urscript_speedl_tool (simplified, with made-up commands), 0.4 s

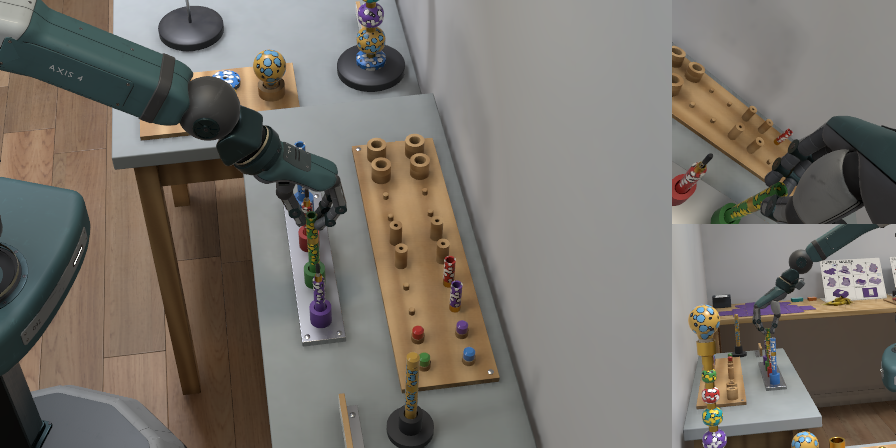R -60 1078 1025, 0 100 0, 100 0 1, 8, tips 15 35 124, 25 57 125, 7 58 125. Base. Camera 1210, -2 73 68, 100 2 0

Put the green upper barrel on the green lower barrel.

speedl(in_tool([0.000, 0.000, -0.002, 0.00, 0.00, 0.00]), a=5)
rq_move(214)
set_thumb([0.000, -0.012, 0.001])
set_index([0.000, 0.013, 0.001])
set_middle([0.000, 0.010, 0.001])
set_base([0.000, 0.000, 0.000])
